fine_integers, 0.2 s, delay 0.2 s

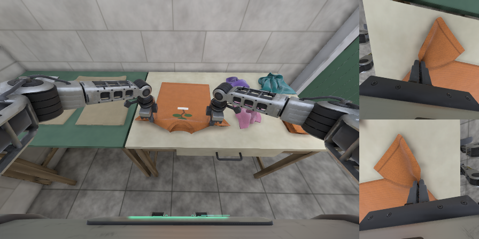R 493 -170 828, 2 0 -100, -100 7 -2, 4. L 516 153 828, 2 0 -100, 100 -8 2, 4. Base. Head 0 52. Camera 115 0 1341, 62 0 -79, 0 -100 0
49300,-16974,82761,-21304,22931,-167,352,51603,15301,82778,22936,21272,246,350,0,0,0,12,9072

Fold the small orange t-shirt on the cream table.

48729,-17335,90349,-21675,22366,-372,0,49645,15270,90331,22289,21691,386,0,-3,-3,0,12,9072
